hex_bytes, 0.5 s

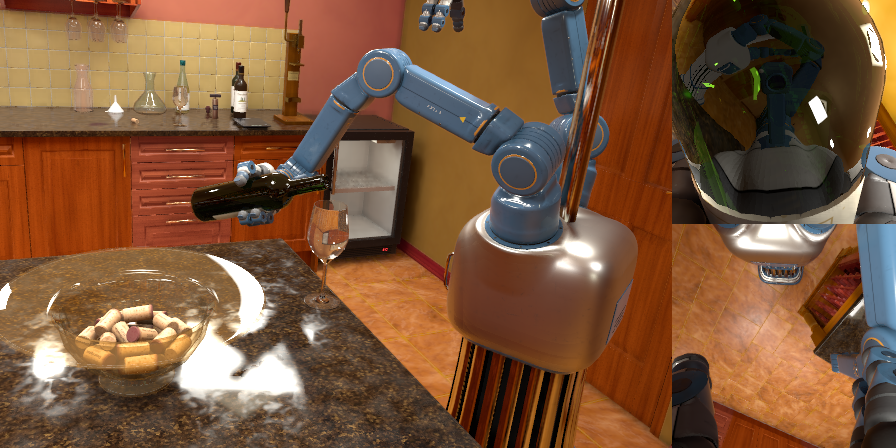R 245 31 1472, 0 100 0, -57 0 -82, 115, tips 0 -72 116, 15 70 117, -15 70 117. L -142 388 1204, -41 0 -91, -32 -94 15, 47, tips 0 36 114, 16 -33 117, -15 -33 117. Camera 576, 3 33 94, 100 -9 0

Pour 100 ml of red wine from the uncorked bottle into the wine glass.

8008008008008008000008008008008008008008008008007FA85B80680A7FC71FB90800800800800800800800800800
